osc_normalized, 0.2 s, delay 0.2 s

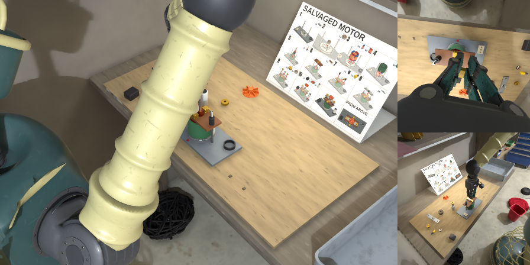R 632 -41 211, 1 0 -100, 49 87 1, 13. Base. Camera -227 -681 1068, 58 41 -70, 55 -83 -3

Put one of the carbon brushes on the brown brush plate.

[-0.092, -0.010, -0.154, 0.002, -0.006, 0.051, 0.99, 0.000, 0.000, 0.000]
